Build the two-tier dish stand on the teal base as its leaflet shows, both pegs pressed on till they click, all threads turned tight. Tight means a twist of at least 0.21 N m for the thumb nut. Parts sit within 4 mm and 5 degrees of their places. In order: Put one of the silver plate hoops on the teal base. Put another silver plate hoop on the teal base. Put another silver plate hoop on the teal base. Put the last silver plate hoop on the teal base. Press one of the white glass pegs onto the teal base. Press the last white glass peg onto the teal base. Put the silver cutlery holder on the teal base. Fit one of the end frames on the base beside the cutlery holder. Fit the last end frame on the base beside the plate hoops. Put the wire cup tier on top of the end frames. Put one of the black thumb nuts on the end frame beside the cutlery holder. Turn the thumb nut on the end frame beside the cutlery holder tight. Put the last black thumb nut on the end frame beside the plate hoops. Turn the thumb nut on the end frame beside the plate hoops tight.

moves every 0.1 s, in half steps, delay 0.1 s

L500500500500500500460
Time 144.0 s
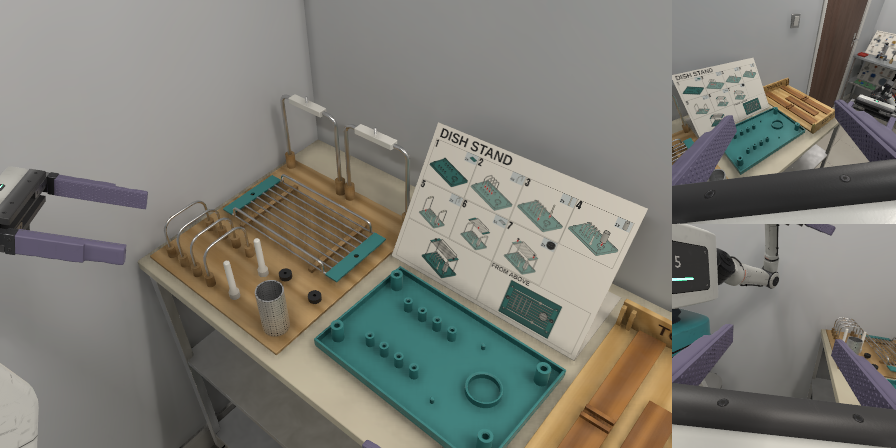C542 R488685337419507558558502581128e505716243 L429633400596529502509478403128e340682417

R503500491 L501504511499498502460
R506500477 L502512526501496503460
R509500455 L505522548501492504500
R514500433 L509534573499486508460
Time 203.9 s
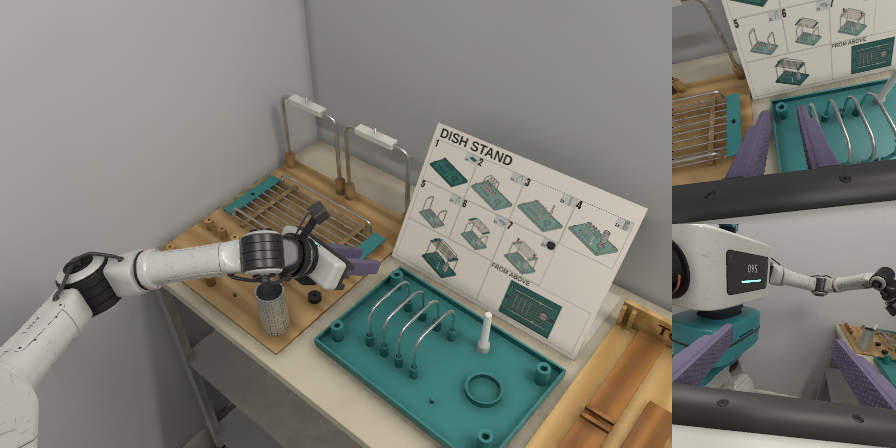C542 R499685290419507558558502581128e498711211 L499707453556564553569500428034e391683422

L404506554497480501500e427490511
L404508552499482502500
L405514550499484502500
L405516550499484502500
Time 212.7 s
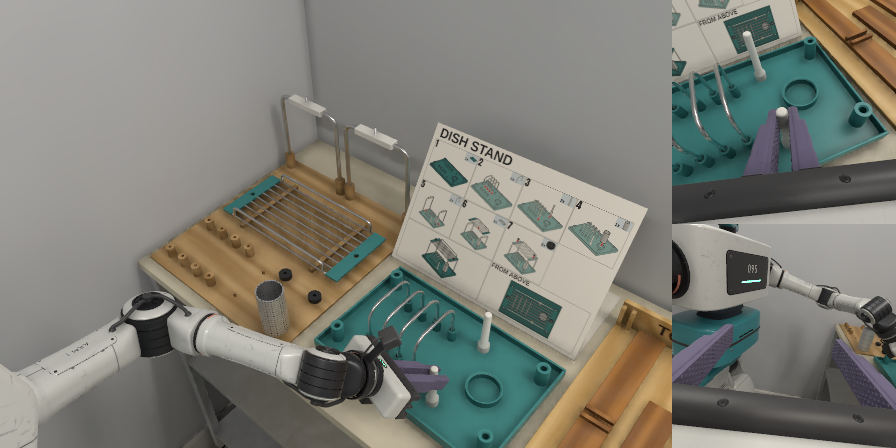C542 R499686290419507558558502581128e498711211 L530728403566564538550500413012e417692408

hold
L498502499500500500518
hold
hold
L500502500
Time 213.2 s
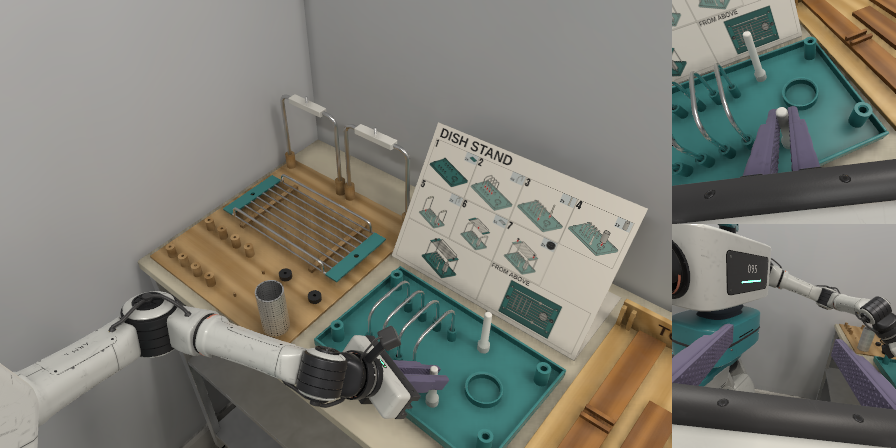C542 R499685290419507558558502581128e498711211 L530728403567564538550500413012e416692408

hold
hold
hold
hold
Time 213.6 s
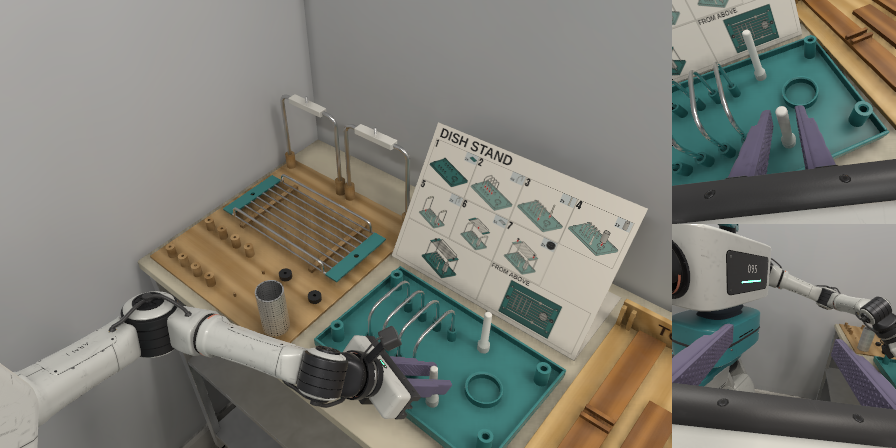C542 R499685290419507558558502581128e498711211 L529728403566565538550500413030e417692408

L494484498
L487466494
L480446489
L472434490499500502540
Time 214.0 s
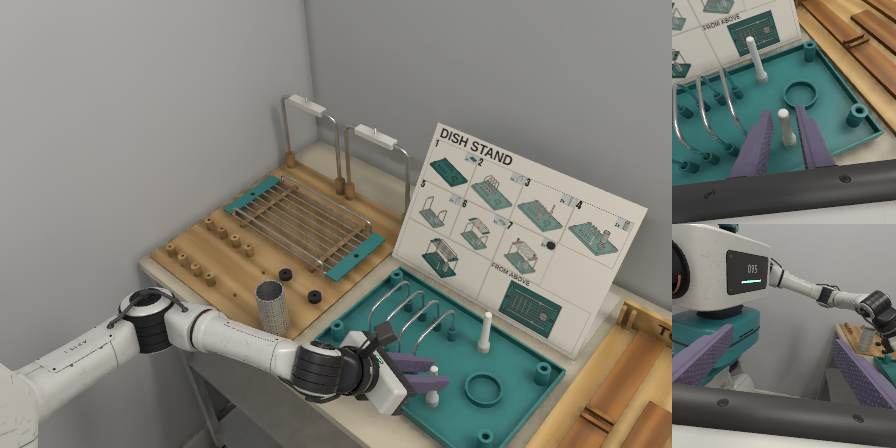C542 R499685290419507558558502581128e498711211 L528723402566564538550500413030e416691409

L455436508499496502540
L435450529500494500540
L421466545500490500540
L413478557497486501540
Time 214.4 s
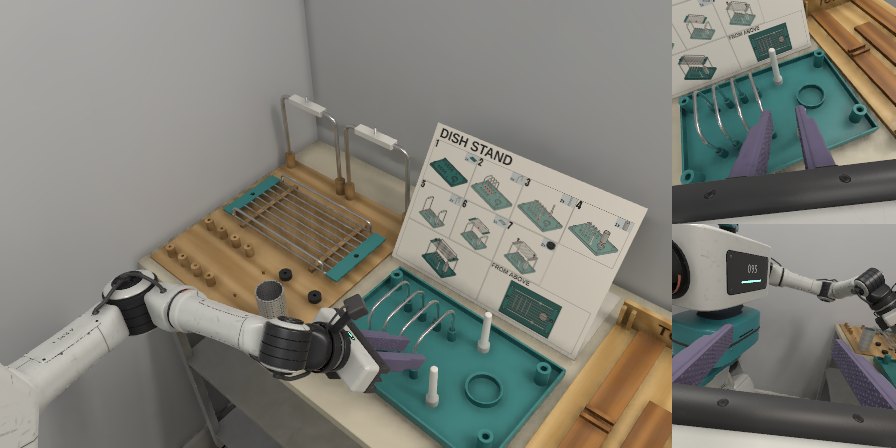C542 R499685290419507558558502581128e498711211 L516710405565564540552500415038e411686414

L410488560497484501527
L409492564499482502500e425488529
L409498564499480502500
L409502564499478502500
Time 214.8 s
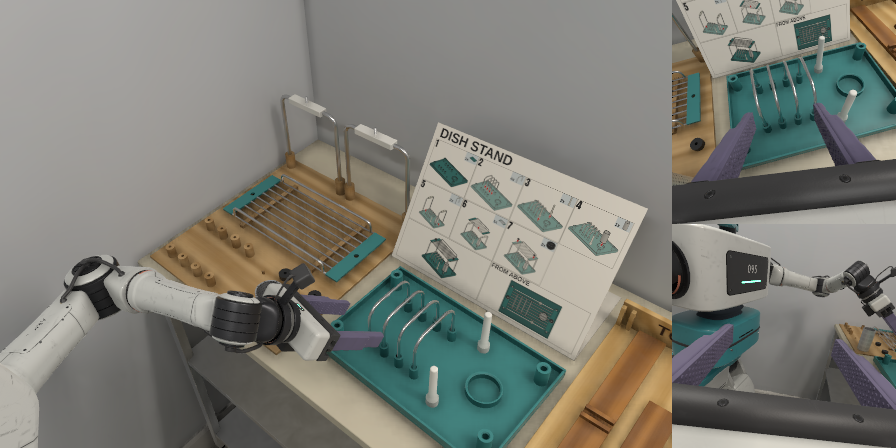C542 R499686290419507558558502581128e498711211 L496707418560565547562499422076e394684421

L407508563499478502500
L407512562499480502500
L410516560499482502500
L412520561499482502500
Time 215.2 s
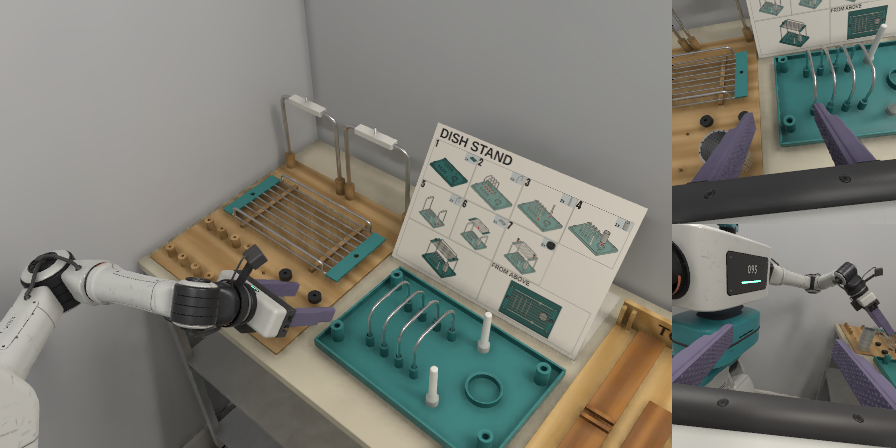C542 R499685290419507558558502581128e498711211 L475709432552566555574499432076e376683424

L418526557499486502500
L429526548500490500500
L449520533502492501500e444482492
L468514521e467486493
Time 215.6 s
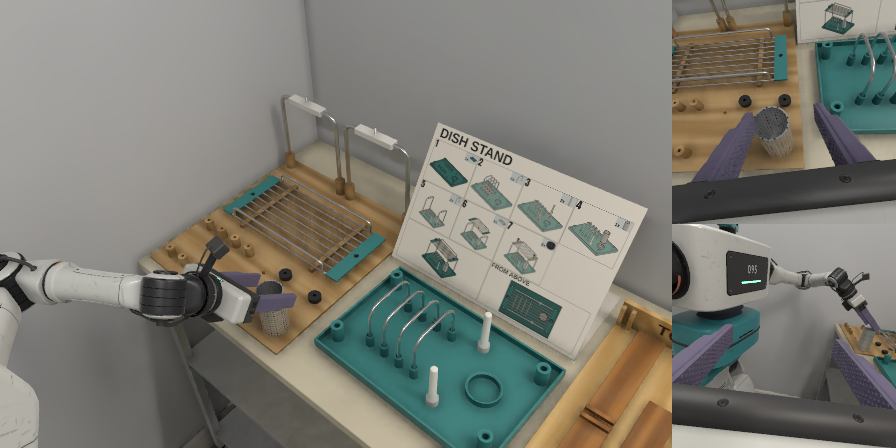C542 R499685290419507558558502581128e498711211 L458714443546566560580499440076e357682423

L486506510499498502500
L494504504
hold
hold
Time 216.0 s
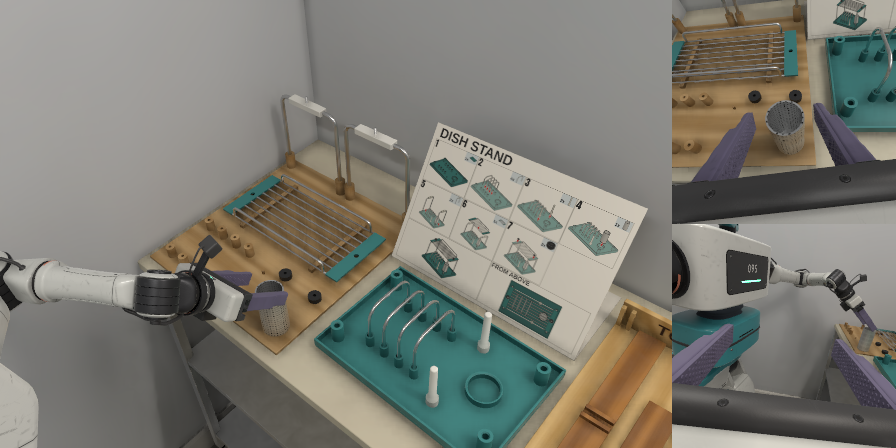C542 R499685290419507558558502581128e498711211 L455715445544566560581500441076e352680422

L503514503
L508530509
L510542514
L511548516
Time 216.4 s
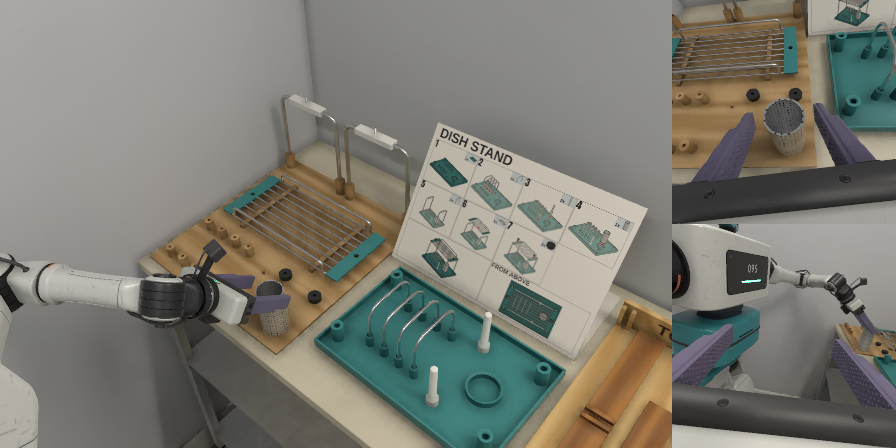C542 R499685290419507558558502581128e498711211 L456720447544566560581500441076e353681422

L511546512
L509536510
L506522506
L501510504
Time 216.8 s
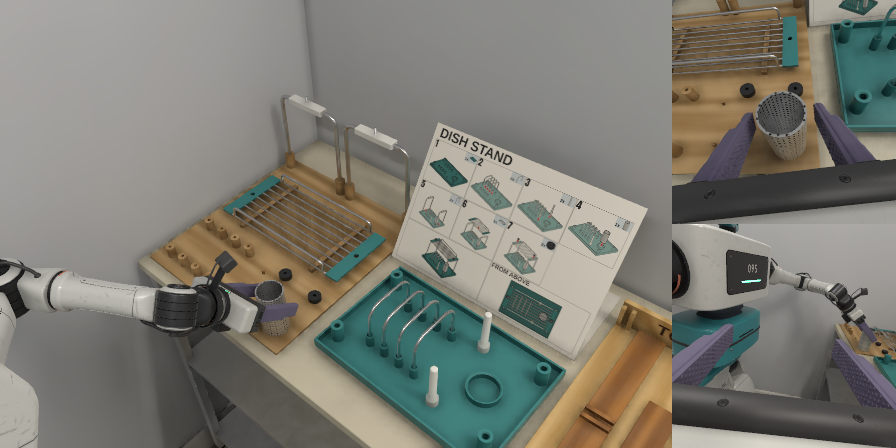C542 R499685290419507558558502581128e498711211 L458729449544566560581500441076e354684422

hold
L500500500
L500500500500500500460
L500500500500500500460
L500500500500500500460
hold
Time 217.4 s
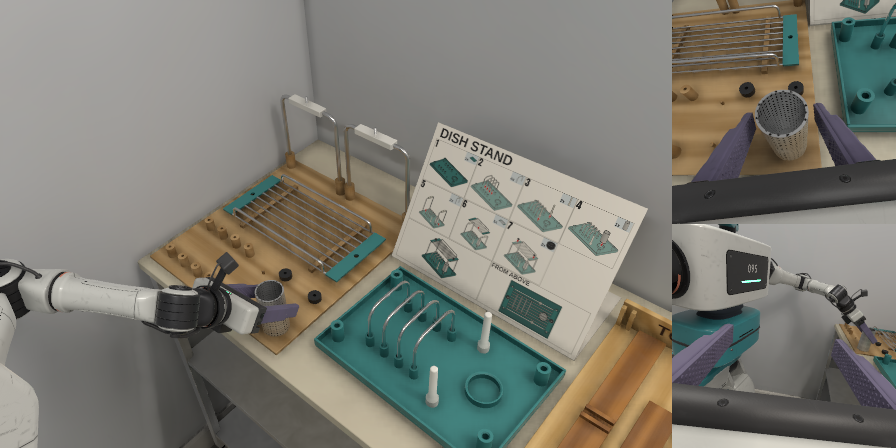C542 R499685290419507558558502581128e498711211 L458729450544566561581500441076e354684422

L500500500500500500460
L500500500500500500490
L500498500500500500490
L500488500500500500490
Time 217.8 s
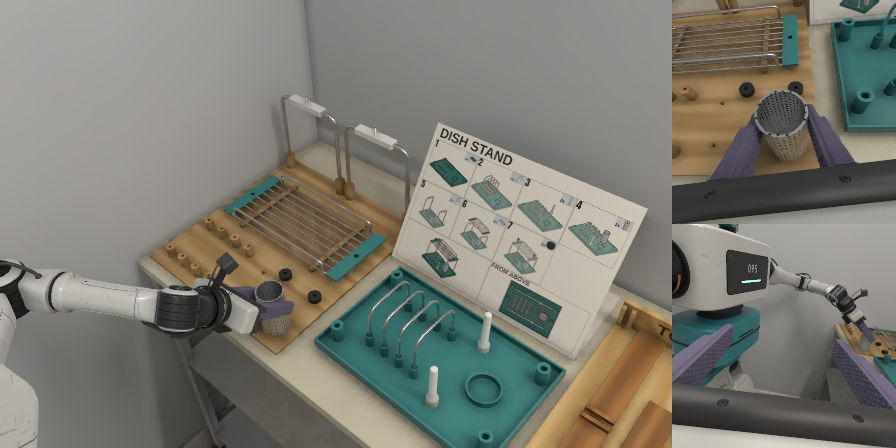C542 R499685290419507558558502581128e498711211 L458729450544566560581500441053e354684422

L505472497
L518456491500502500500
L532444486
L544436481500504500500
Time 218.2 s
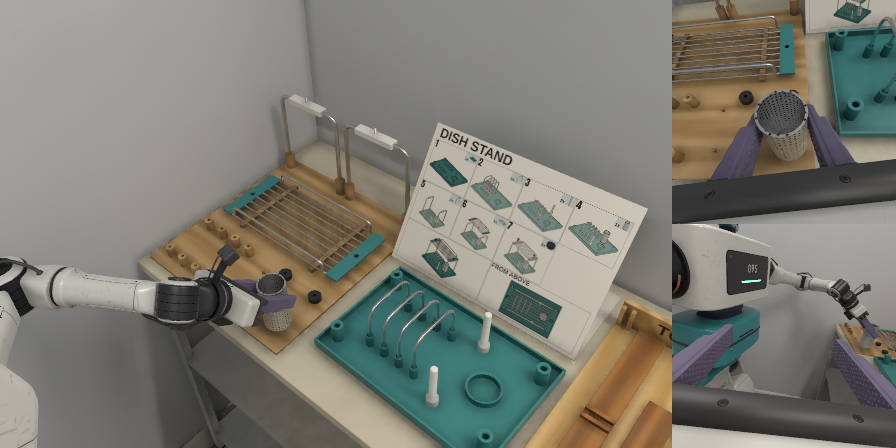C542 R499685290419507558558502581128e498711211 L461722449545566560580500440053e356684422

L552430477501506498500
L555428476e565484507
L553430476500504500500
L548438478502506501500
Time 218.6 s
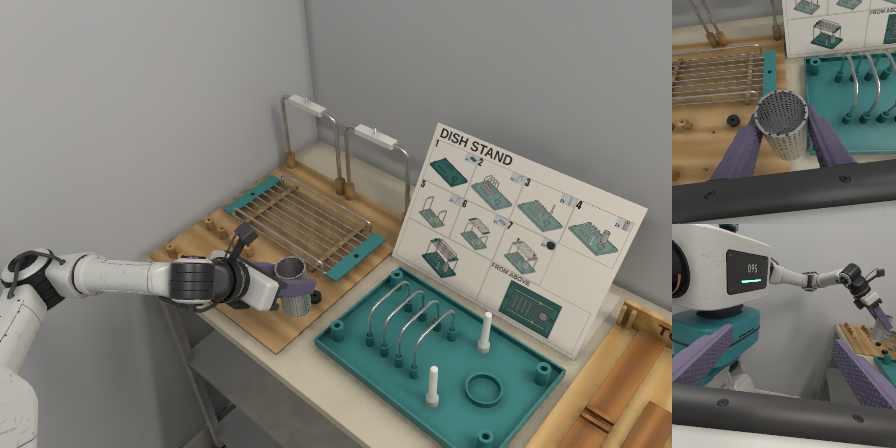C542 R499685290419507558558502581128e498711211 L472707444547566559578500438053e369682424

L540446482
L530460487501502498500
L518476491
L508488496500502500500
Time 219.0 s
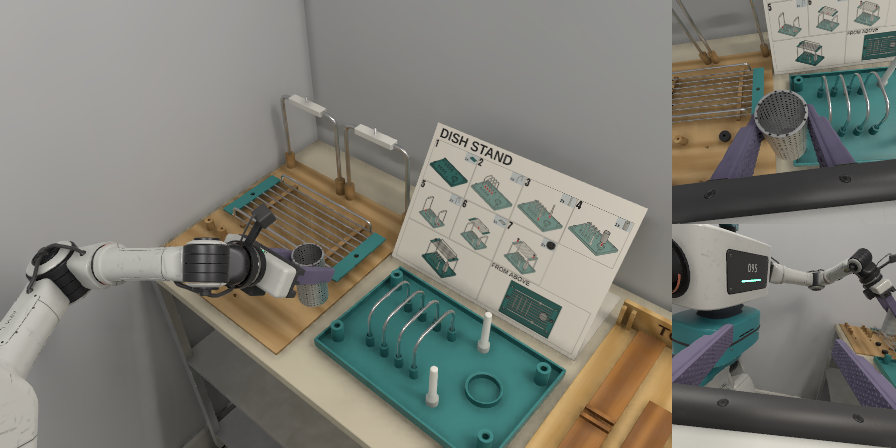C542 R499685290419507558558502581128e498711211 L480697440549566557576500436053e380678424

hold
hold
hold
L515496494
L532492486500502500500
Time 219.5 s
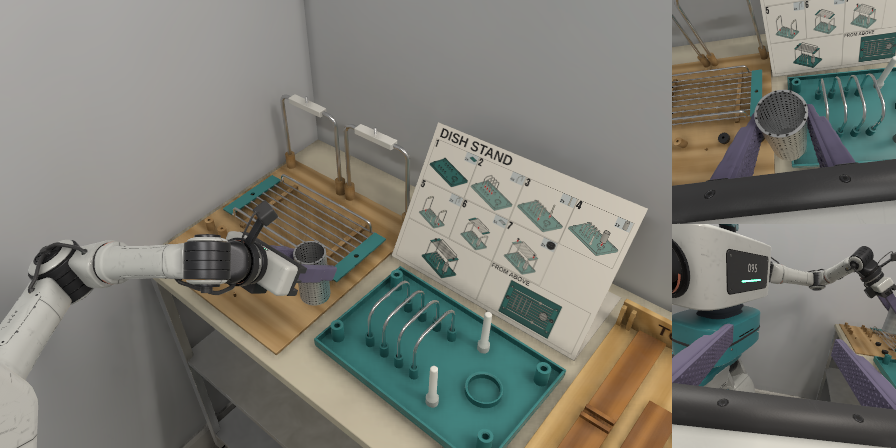C542 R499685290419507558558502581128e498711211 L481696440549566557576500435053e381678424

L555488476500506500500
L572484467500508500500
L585484461501510498500
L591486457501514498500
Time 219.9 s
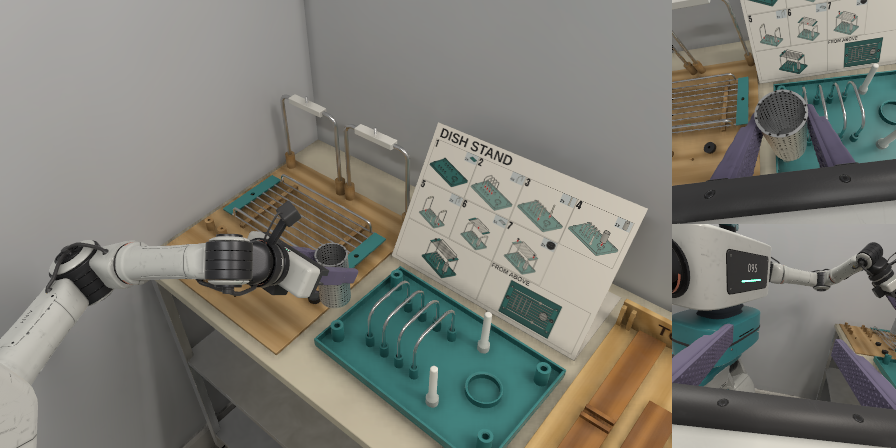C542 R499685290419507558558502581128e498711211 L492693435551566555574500432053e393677422

L595490456501516498500
L595494456501516498500
L595504456501516498500
L595514456501518498500
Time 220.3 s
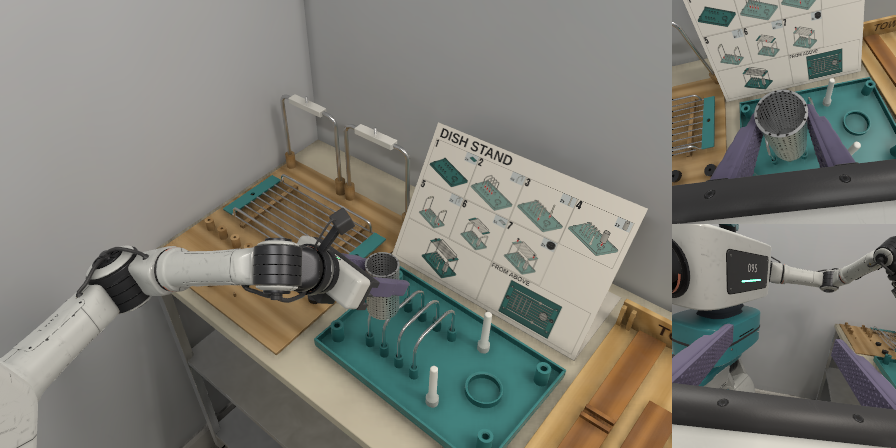C542 R499685290419507558558502581128e498711211 L513691426556566549566500425053e410675416

L591530457501516498500
L586542459501514498500
L580554464501514498500
L575562466501512498500
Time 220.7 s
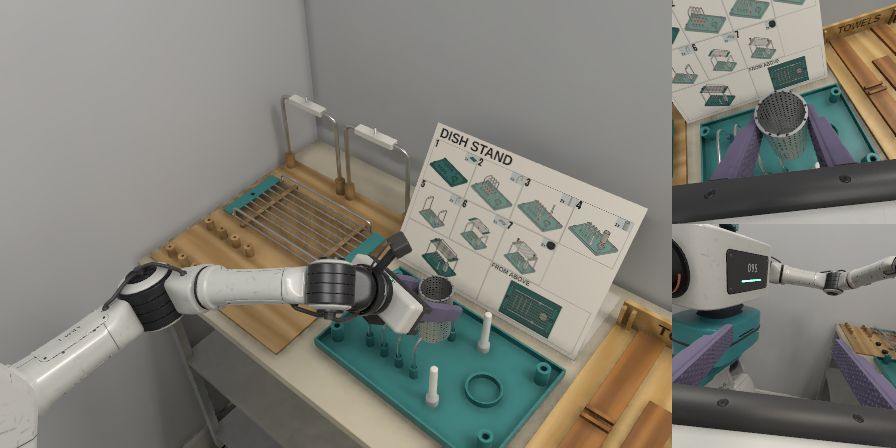C542 R499685290419507558558502581128e498711211 L533698416562566543557500418053e423676407

L565574469501508498500
L558576473501506498500
L542570481500506500500
L530558487
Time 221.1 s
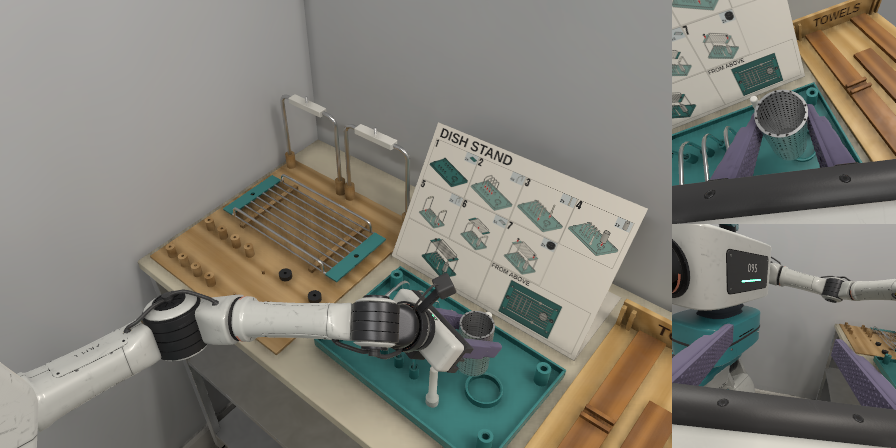C542 R499685290419507558558502581128e498711211 L548713410564566538551500414053e432681397

L517546493
L507532498
L500516500
hold
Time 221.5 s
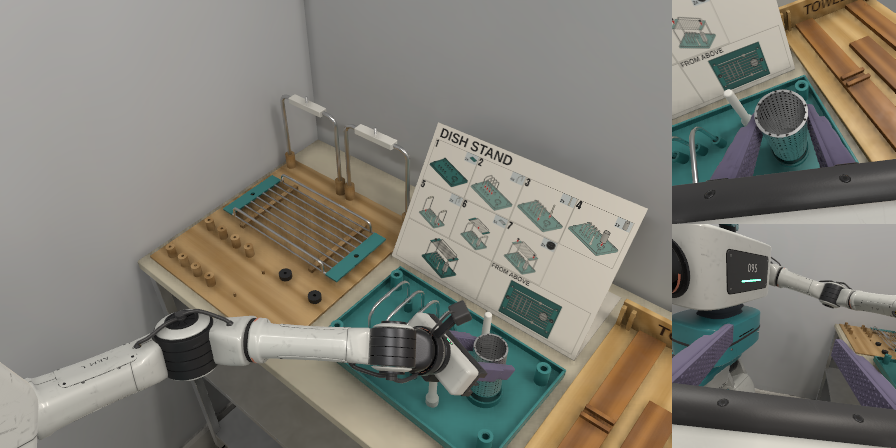C542 R499685290419507558558502581128e498711211 L553723408565566537550500413053e435685392

hold
hold
L500502500
L500506500
L501510498
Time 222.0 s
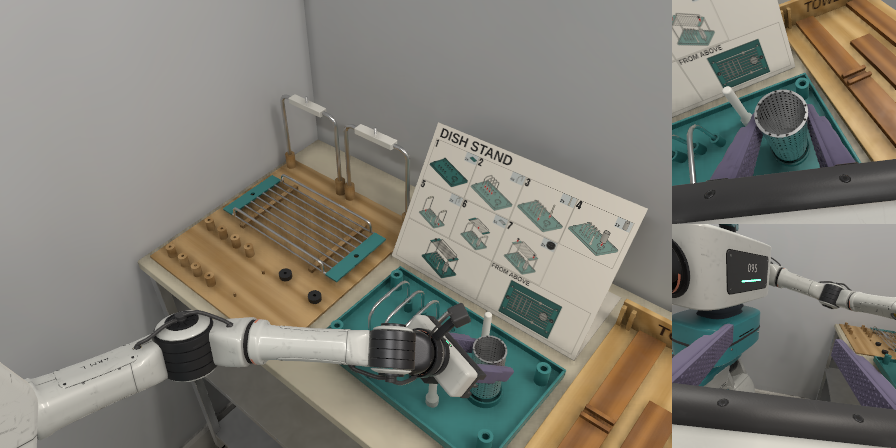C542 R499685290419507558558502581128e498711211 L553724408565566537550500413053e435686392

L501510498
L500510500
L500512500
L500512500
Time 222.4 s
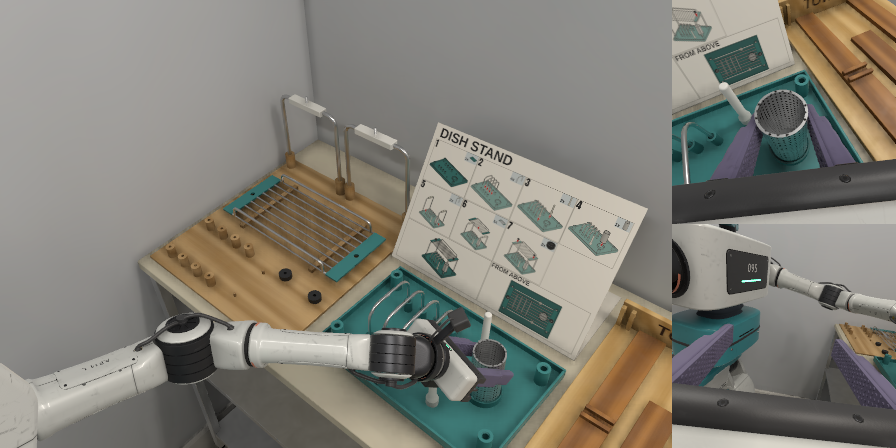C542 R499685290419507558558502581128e498711211 L553726408565566537550500413053e435687392

L500512500498500499517
hold
hold
hold
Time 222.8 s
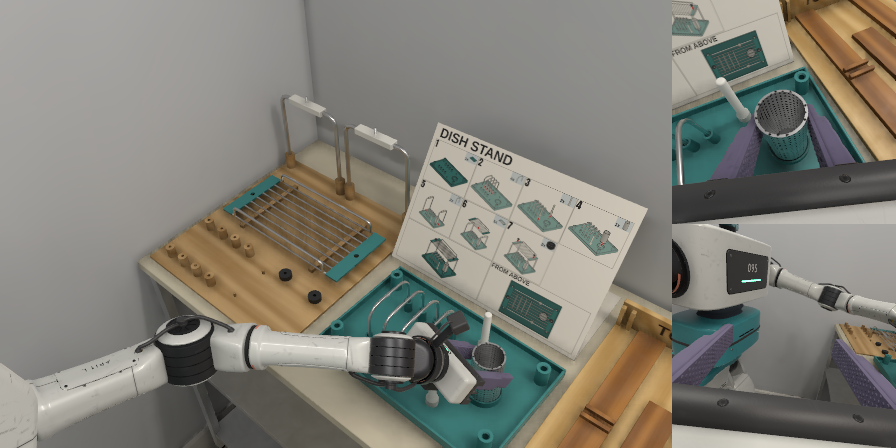C542 R499685290419507558558502581128e498711211 L553728408565566537550499413053e434688392

hold
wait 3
R500498500 L500498500
R500486500e500488500 L500488500e499484504
R500470500e500470500 L500470500e499468504
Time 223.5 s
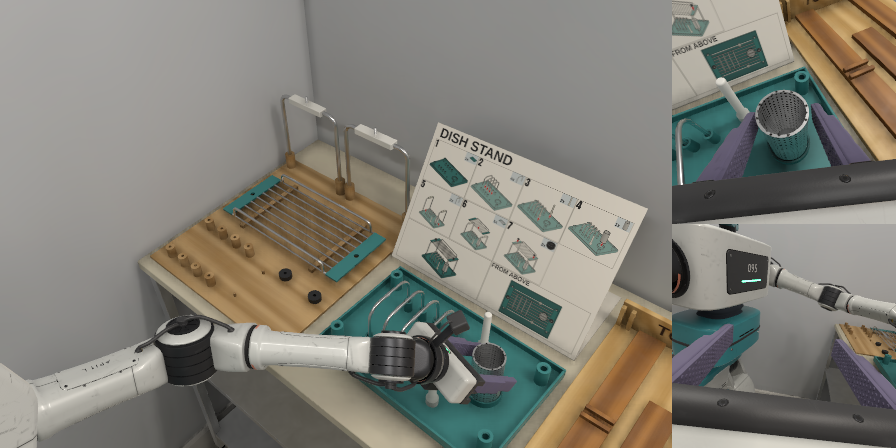C542 R499685290419507558558502581128e498711211 L553728408565566537550499413070e434688392

R500458500e500458500 L498456499e499458502
R500450500e502454501 L498450499e499454502
R500450500e502456501 L500452500e500454500
R500454500e500458500 L500456500e500458500
